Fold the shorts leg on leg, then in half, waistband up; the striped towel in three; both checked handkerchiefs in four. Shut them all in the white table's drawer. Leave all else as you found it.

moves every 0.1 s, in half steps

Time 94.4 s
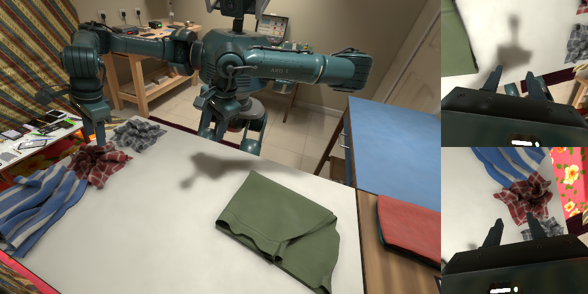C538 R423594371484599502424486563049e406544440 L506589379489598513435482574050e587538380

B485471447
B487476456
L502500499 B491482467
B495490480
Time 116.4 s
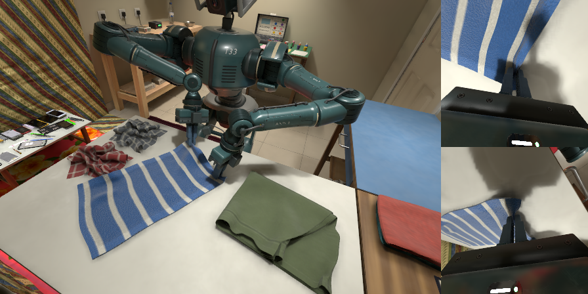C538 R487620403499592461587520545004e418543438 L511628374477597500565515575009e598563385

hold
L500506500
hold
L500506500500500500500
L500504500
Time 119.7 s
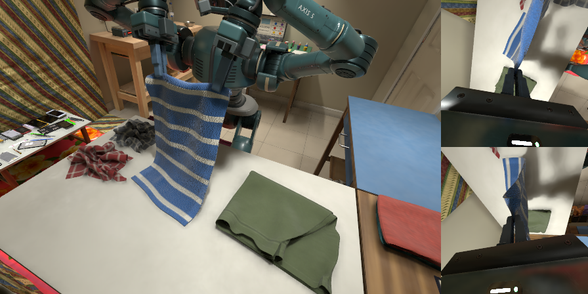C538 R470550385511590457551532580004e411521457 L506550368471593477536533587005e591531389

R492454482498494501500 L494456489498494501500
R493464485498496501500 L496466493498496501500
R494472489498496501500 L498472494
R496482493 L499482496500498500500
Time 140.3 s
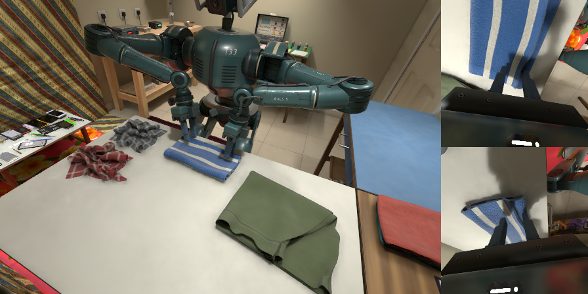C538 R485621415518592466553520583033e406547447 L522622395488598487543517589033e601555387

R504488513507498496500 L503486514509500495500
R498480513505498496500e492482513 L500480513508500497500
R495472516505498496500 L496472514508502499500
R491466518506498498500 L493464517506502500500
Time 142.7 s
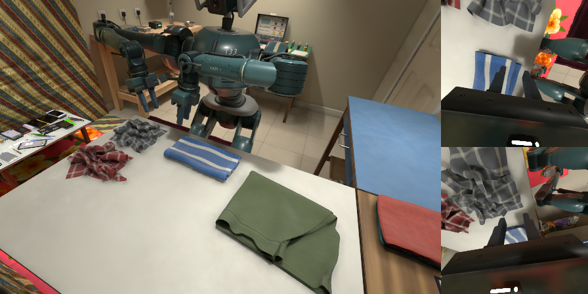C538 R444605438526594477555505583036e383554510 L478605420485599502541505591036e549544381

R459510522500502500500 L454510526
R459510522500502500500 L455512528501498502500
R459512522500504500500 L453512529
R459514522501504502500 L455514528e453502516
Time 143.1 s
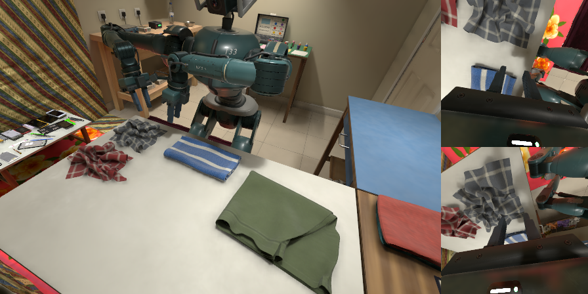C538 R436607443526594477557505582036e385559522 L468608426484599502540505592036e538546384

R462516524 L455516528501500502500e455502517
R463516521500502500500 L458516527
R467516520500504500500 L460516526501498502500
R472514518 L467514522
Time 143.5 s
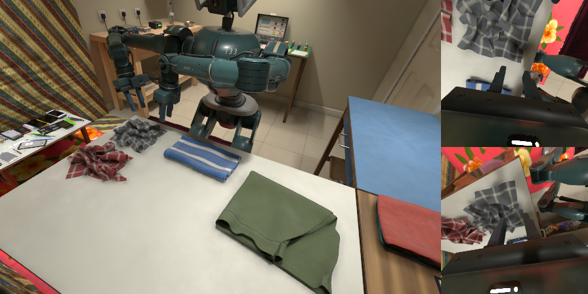C538 R427611448525594476559505581036e388563532 L458611433483599502539505592036e528547388

R479512513 L474512517
R486508509 L482508510501500502500
R491506505 L489504506
L496502501
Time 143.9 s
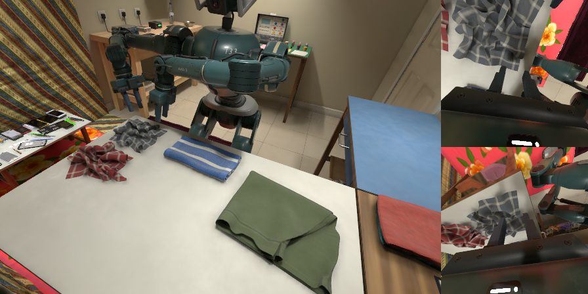C538 R424613450525594476559505580036e390564535 L454613435482598502539505592036e524548390

hold
hold
R500500500 L500500500
hold
R498506501500502500500 L500506500
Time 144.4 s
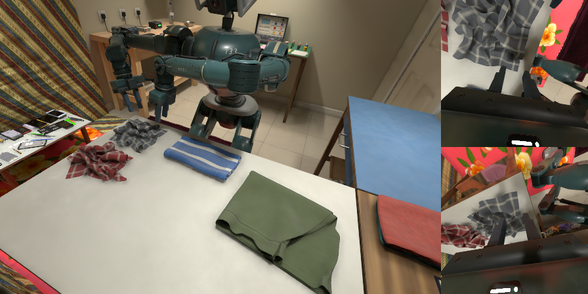C538 R424613450525594476559505580036e390564536 L454613435482598502539505592036e524548390

R498512501 L500514500
R499522503500504500500 L501526502499500498500
R499532504502504499500 L501536502
R499538504502504499500 L499542503499500496500
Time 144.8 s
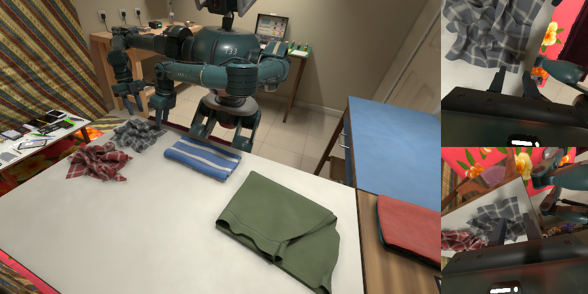C538 R423618451524594476561505579036e391565536 L454618436483598502539505592036e523551390

R499536503500504500497 L498540501
R499532503500506500497 L501534502501500496500
R499526503500506500500 L502530499
R498522501 L500524500e493504504
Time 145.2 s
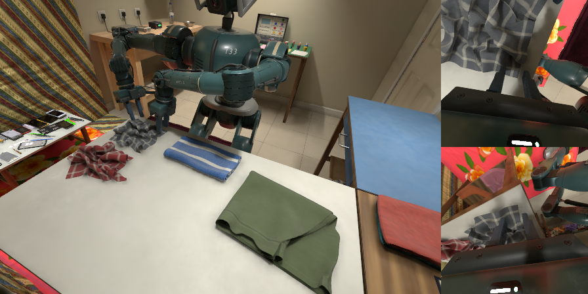C538 R423625451523594475564504577033e391564537 L454626436485599502539504592036e521555391

R498518501 L500520500e493504504
R500514500 L500514500
R502510499 L500510500
R500506500 L500506500
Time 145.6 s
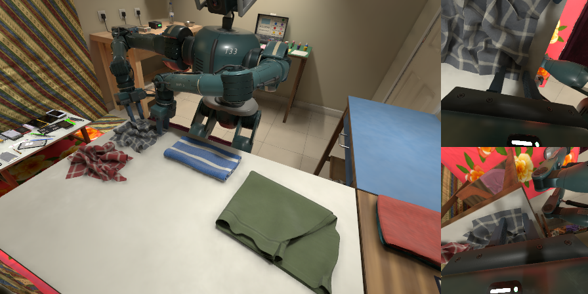C538 R423627451523594475564504576033e391564536 L454628436485599502539504592036e521556391

R500506500
R500506500501502497500
hold
R500506500500500500500
hold
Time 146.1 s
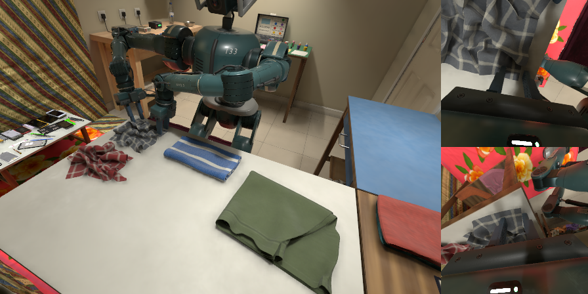C538 R423627451524594475565504576033e391564536 L454628436485599502539504592036e521556391

hold
R499506498500500500497 L499506498499500498496
R497506499
R497506497500500500496 L499506496498500501500
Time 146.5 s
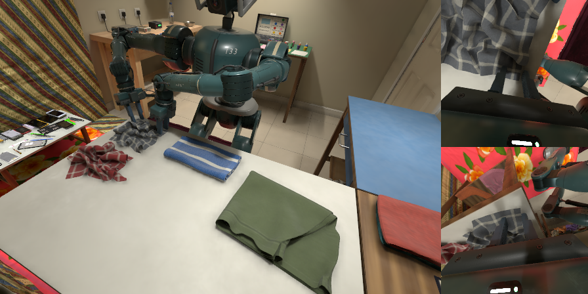C538 R423627451524594475564504576030e391564536 L454629436486599503539503592032e521556391

R494506496500502500496 L497506492498500501496
L497506492498500501500
R494506496499500503496 L497506491496498501496
R494506496497500503500 L496506489
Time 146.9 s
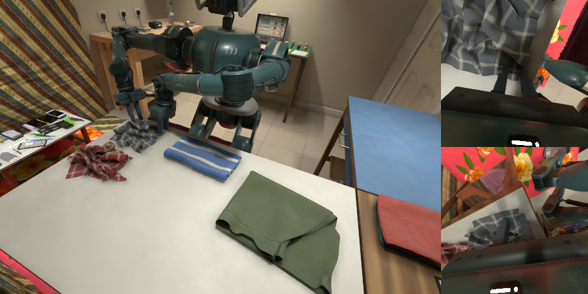C538 R423627451524594475565503576023e390564536 L454628436486599502540504592026e521556391

R496506495497500503496 L496506489496500501496
R496506495498502501500 L496506487496500501500
R494506494498502501496 L496506487496498501496
R494506494497502503500 L495506485494498502500
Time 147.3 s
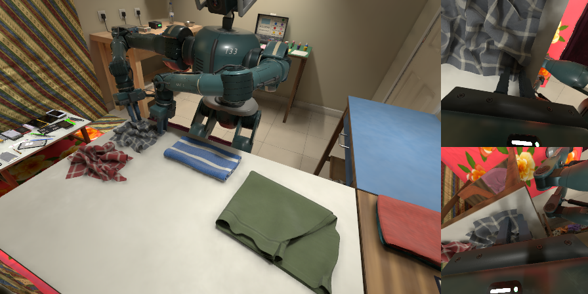C538 R422627450523594474565506576015e390564536 L453628435485599501539505592020e521556391

R494506494497502503496 L493506485492498503496
R494506496497502503500 L494506487492500503500
R495506497499502503497 L496506489494500502496
R497506499500500500500 L497506491
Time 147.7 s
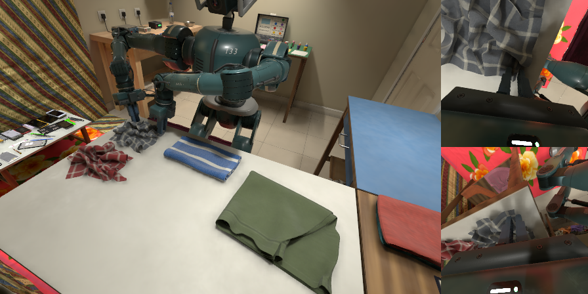C538 R421627449520594471566508575007e391564536 L453628434484599499539507592014e520555392

R497506499500500500497 L497506491496498501496
hold
L497506491498500501497
hold
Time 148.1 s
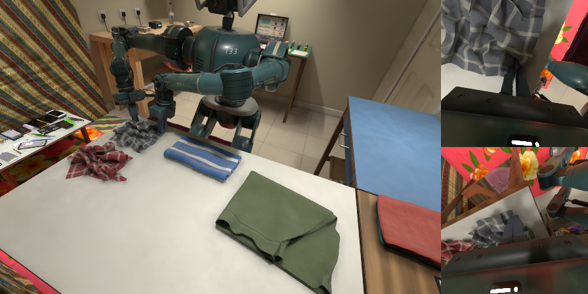C538 R421627449520594471566509575000e391564536 L453628434484599498539508592008e520555392

L497506492498500501497
hold
hold
hold
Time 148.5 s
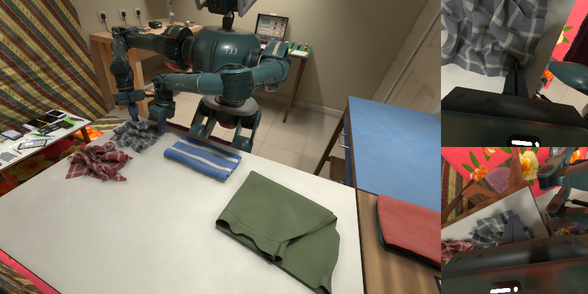C538 R421627449520594471566509575000e391564536 L452628433484599498539508592002e521555392

R499502498502500499500 L499506498498500501497
R499496498
R500488500504498501500
R501480502507498502508 L499506498500498500505
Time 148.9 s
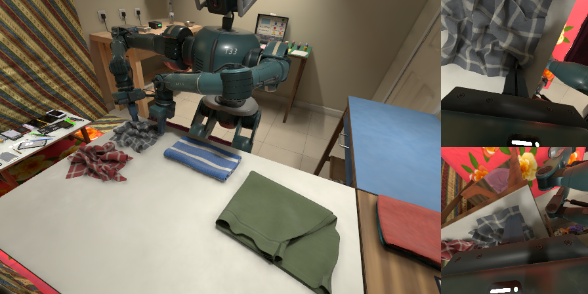C538 R421626449521594474565507576000e390564535 L452628433484599497539509592002e520555392

R500478500507498502500
R500480500508500504516
R500482500510500505500 L499506498500500500500
R500484500510498505517
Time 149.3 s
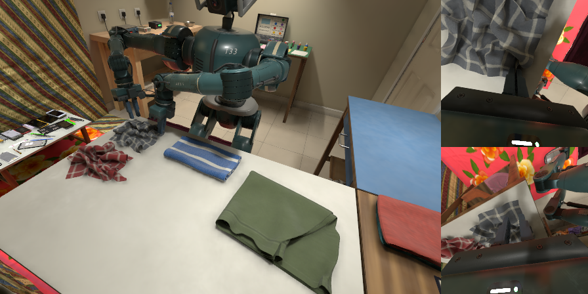C538 R421622449518596479565505576019e389563532 L452628433484599497538509592002e520555392

R500488500510498505500
R499490503508500506508
R501494502506500504500
R500496500505500503500
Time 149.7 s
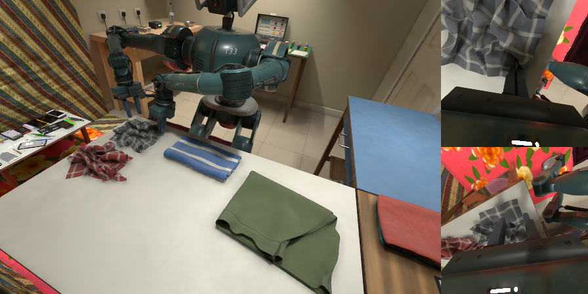C538 R421620450515598484564502577036e387562528 L452628433484599497538509592002e520555392

hold
hold
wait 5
R500506500501498502500
R498512501501494502500
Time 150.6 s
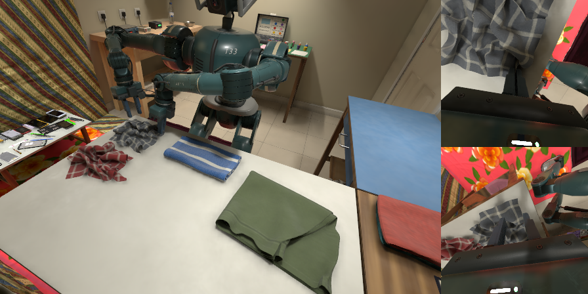C538 R421620450514598486564502577036e387562527 L452628433484599497538509592002e520555392

R499520503503492503500
R497526505504490505500
R497526505506488506500
R497524503504488507500
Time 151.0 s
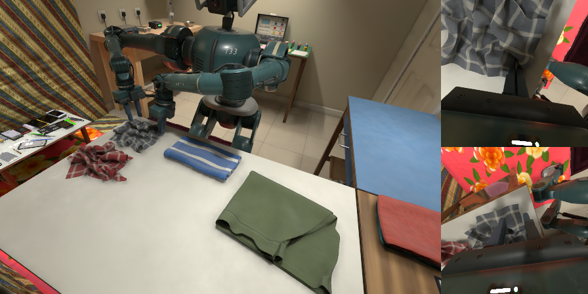C538 R421624450512599489558502581036e386562525 L452628433484599497538509592002e520555392

R498522501
R500518500
R500514500
R499508498
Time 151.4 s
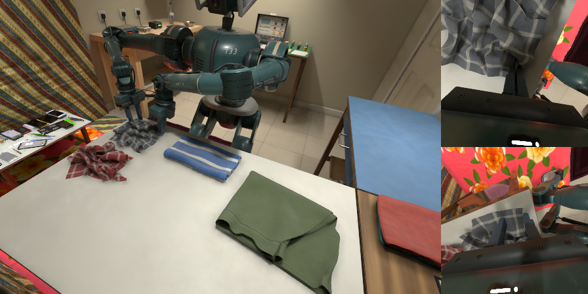C538 R421628450510599491556502583036e385562523 L452628433484599497538509592002e520555392

R500506500
hold
hold
R499506498500500500496
R499506496
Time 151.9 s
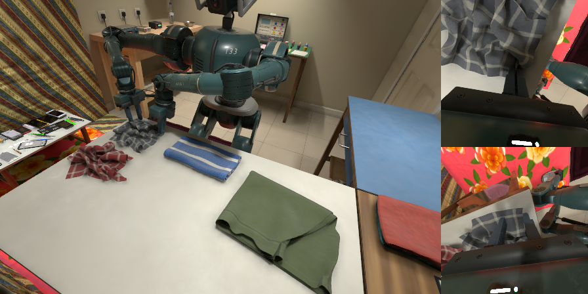C538 R421628450510599491556502583032e385562523 L452628433484599497538509592002e520555392

R499506496500500500496
R497506497500500500496
R496506495
R496506495498500501496
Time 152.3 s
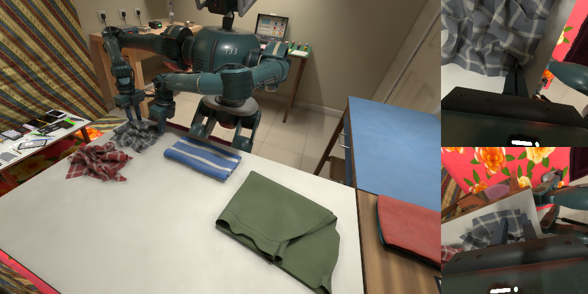C538 R421628450510599492555501583025e385562522 L452628433484599497538509592002e520555392

R496506495
R497506497498500501496
R496506495
R496506495500500500496
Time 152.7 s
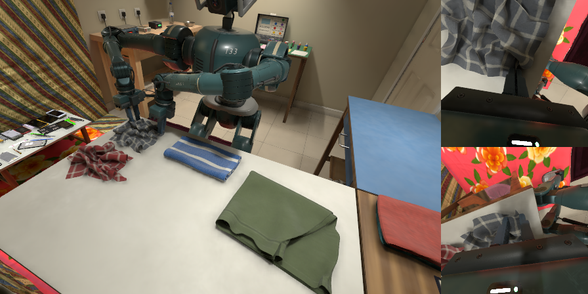C538 R420628449510599491555502583021e385562522 L452628433484599497538509592002e520555392

R496506495
R494506496498502501496
hold
R497506499498500501496
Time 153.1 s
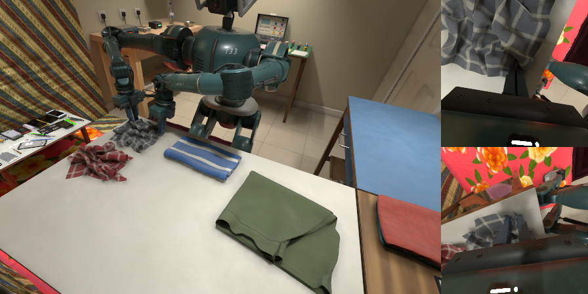C538 R420628449510599490556503583011e385561521 L452628433484599497538509592002e520555392

hold
R499506498500500500497
hold
R500506500499500498497
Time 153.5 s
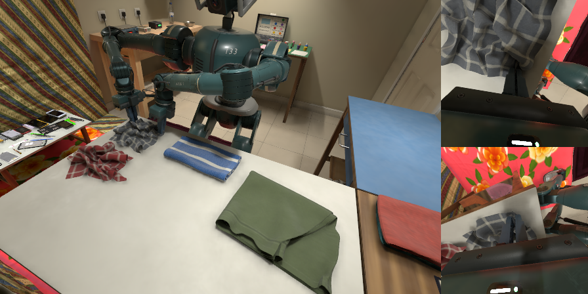C538 R420628448509599490555503583003e385561521 L452628433484599497538509592002e520555392

hold
R501506502502500499500
hold
hold
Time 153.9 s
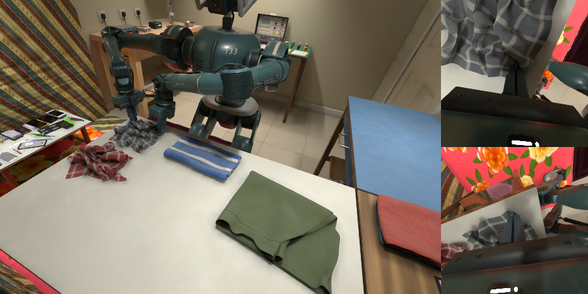C538 R420628448509599490555503583002e385561521 L452628433484599497538509592002e520555392

R501504502 L499502498
R501500502499500498500 L499498498
R501492502497498499500 L502490499
R500482500 L502480499
R499470498496496499500 L504470499498500501500
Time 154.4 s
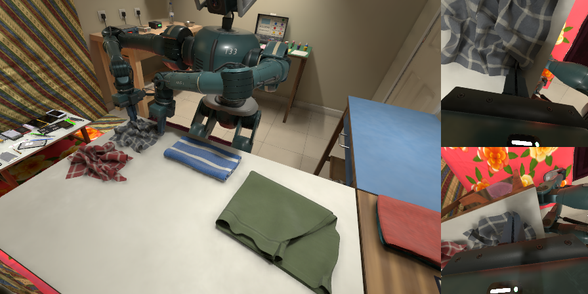C538 R420626448510599489555504584002e385562523 L453626433484599497538509592002e521554391

R501462496494496500500 L504462499
R500454494494494500500 L506452498496500501500
R497446491494494500500 L507446496496500501500
R494442487494496500500 L509442489496500501500
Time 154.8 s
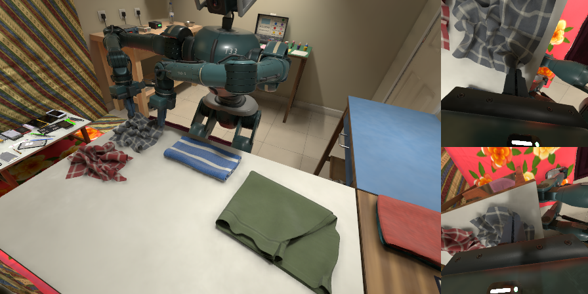C538 R419617447511598485551508585002e386561525 L454617433483598495538511592002e523548391

R493440485494496502500 L511440482494498502500
R491438480495496504500 L511438475494498502500e524460496
R490438478495496504500 L509436470494500502500e528460495
R489438474495496504500 L507436466494500502500e530464494
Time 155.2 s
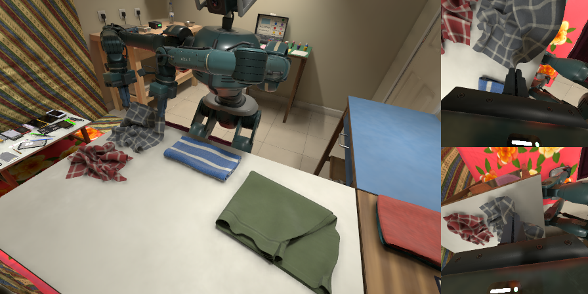C538 R418604443509598481549512586002e385559523 L456604428481598491537515591002e528541390

R488436472494496502500 L507436464495498504500e528468497
R488436472494496502500 L503436465495498504500
R488436472495496504500 L501436466494500502500
R488436472495496504500 L499434466494500502500
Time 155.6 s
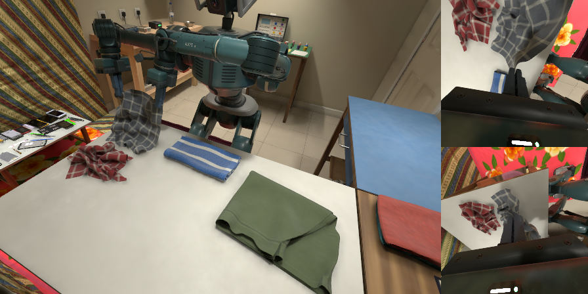C538 R415590438508597478546516587002e384555517 L457591420479597487536520591002e533535389

R488436472495498504500e497472473 L498434469496500501500
R488436472497498503500 L496434470496500501500
R488434472497498503500 L496436470
R488436470497500503500 L495436468496500501500
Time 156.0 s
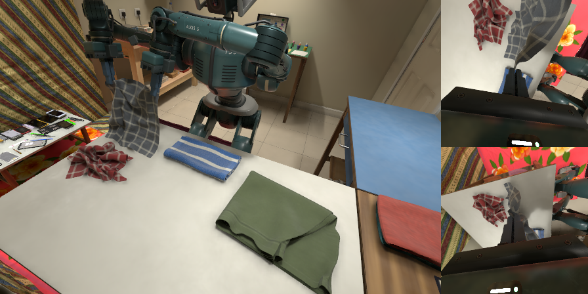C538 R413578433506597475544519588002e384549511 L456579415479597485536522591002e536530390

R487434468495500504500 L494434468
R487436468496498506500 L491436467496498501500e504472513
R488440470 L492440469e503474514
R489446474497500503500 L493446473498500501500e500478513
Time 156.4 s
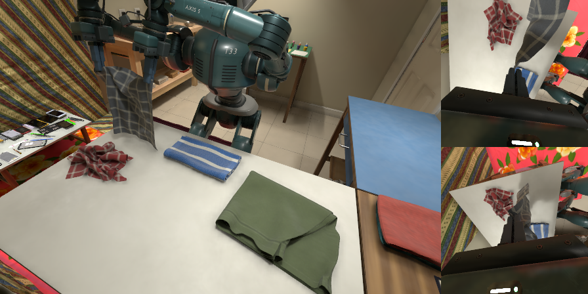C538 R410563426504596473543523587002e384543503 L454563407478596483535524591002e537524393

R490454476497500503500 L492454477498500501500
R491462480 L491462480
R493472485499500503500 L494470483499500503500
R497480491 L496480489
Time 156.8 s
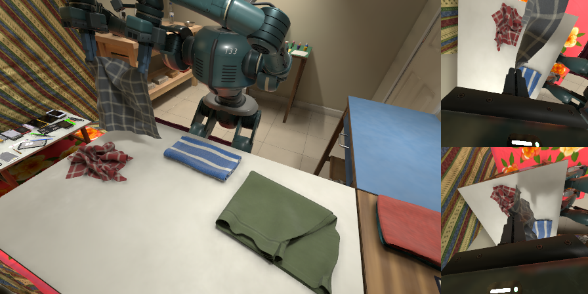C538 R408555422502596472542525587002e385539498 L453555403478596482535525590002e536522395

R498488494 L498488494498500501500
R499494496 L497496499
hold
L500500500
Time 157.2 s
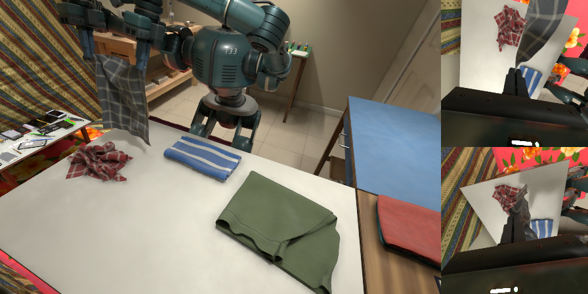C538 R408553421502596471542525587002e386538497 L453554402478596482535526590002e536521395

hold
hold
hold
hold
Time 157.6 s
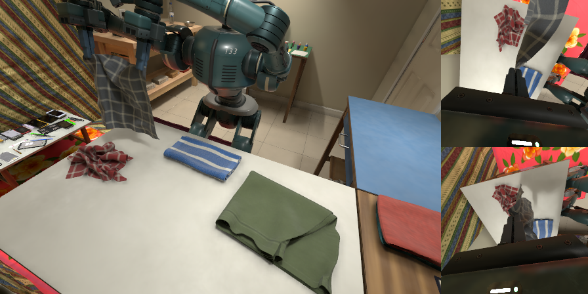C538 R408553421502596471542525587002e386538497 L453554402478596482535526590002e536521395

hold
hold
hold
hold
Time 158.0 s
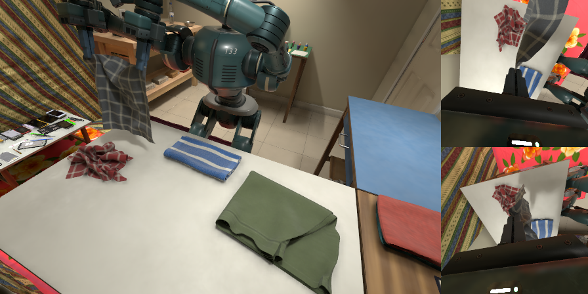C538 R408553421502596471542525587002e386538497 L453554402478596482535526590002e536521395

hold
hold
hold
hold
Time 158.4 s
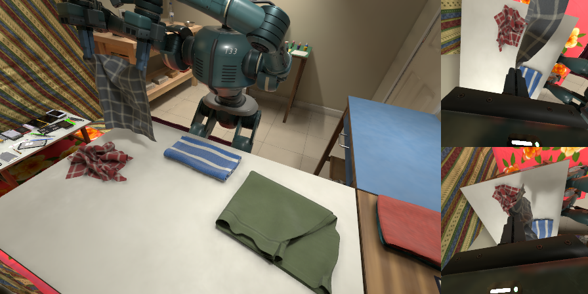C538 R408553421502596471542525587002e386538497 L453554402478596482535526590002e536521395

hold
hold
hold
hold
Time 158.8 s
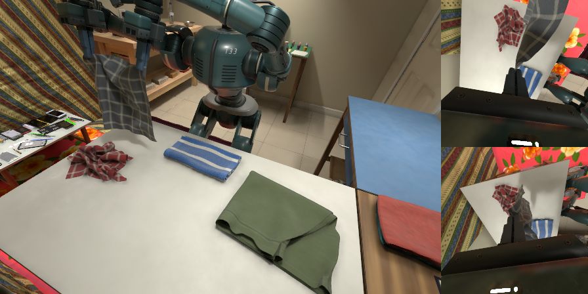C538 R408553421502596471542525587002e386538497 L453554402478596482535526590002e536521395

R498500501 L503500497
R496500499 L505500496
R492500501 L508500493
R489500499 L508500493
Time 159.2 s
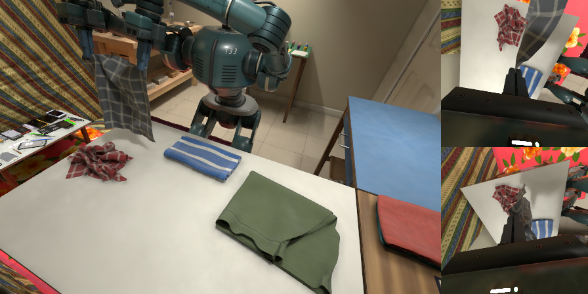C538 R408553421502596471542525587002e386539497 L453554402477596482535526590002e537521395

R487500500 L509500490
R489500499 L509500490
R492500501 L508500493
R494500500 L507500496
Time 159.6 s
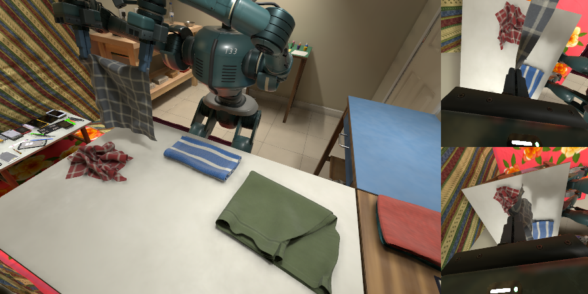C538 R405553421502596471542525587002e386539498 L455554399477596482535526590002e539522394

hold
hold
hold
hold
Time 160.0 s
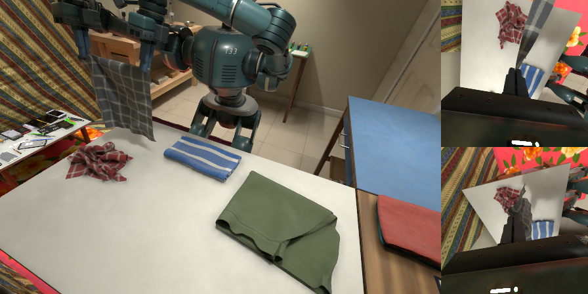C538 R405553421502596471542525587002e385539498 L456554399478596482535526590002e539522393

hold
hold
hold
hold
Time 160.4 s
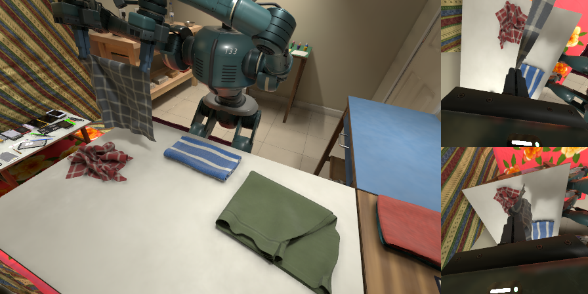C538 R405553421502596471542525587002e386539498 L456554399478596482535526590002e539522393

hold
hold
hold
R499500504 L501500504
R499500509 L503500508
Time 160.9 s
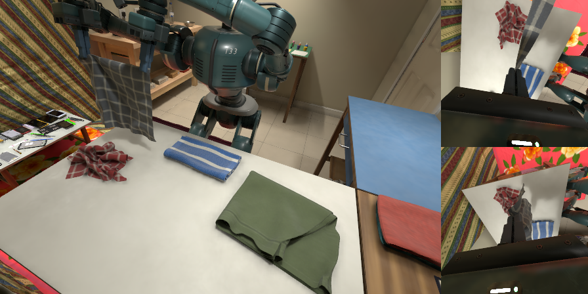C538 R405553421502596471542525587002e385539498 L456554400478596482535526590002e539522393

R499500515499498498500 L503500514502500499500
R499500522501498497500 L503500520
R498500530503500497500 L503500528504500499500
R500498536503500497500 L505498534504502499500
